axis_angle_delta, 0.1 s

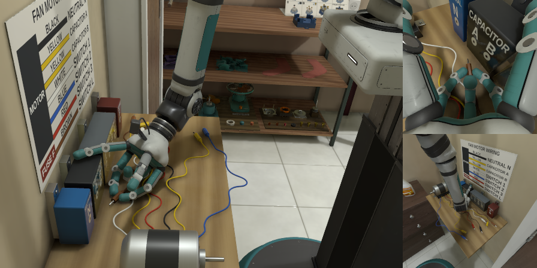R 623 235 15, 50 67 -56, 27 -73 -63, 86, tips 0 -119 127, 112 -36 129, 7 11 146, 13 -17 93, -12 -5 146. Base. Camera 492 847 556, -4 -85 -53, -100 1 7

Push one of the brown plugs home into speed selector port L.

position: 0.0 0.0 0.0; gripper: 8.3; thumb: 0.0 0.0 0.0; index: 0.0 0.0 0.0; middle: -0.3 -0.4 -0.2; ring: 0.0 0.0 0.1; little: 0.3 0.3 -0.3
base: 0.0 0.0 0.0
